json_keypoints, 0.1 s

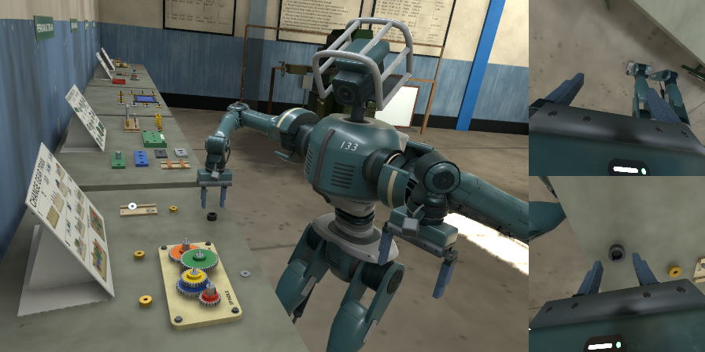R 278 -340 59, 1 0 -100, 95 -32 1, 52. L 272 373 208, -1 0 -100, 0 -100 0, 110. Base. Camera 908 662 607, -61 -72 -34, -78 61 10
{"right": {"points": [277.0, -339.8, 178.9, 243.7, -328.6, 58.6, 312.3, -351.7, 59.2]}, "left": {"points": [273.6, 372.7, 328.3, 272.4, 307.6, 208.3, 272.3, 437.6, 208.2]}, "base": [0.0, 0.0, 0.000]}

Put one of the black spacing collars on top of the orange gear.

{"right": {"points": [277.4, -340.2, 172.9, 243.7, -328.6, 52.7, 312.4, -351.7, 53.1]}, "left": {"points": [273.7, 372.4, 328.1, 272.5, 307.4, 208.1, 272.3, 437.4, 208.1]}, "base": [0.1, -0.2, 0.000]}
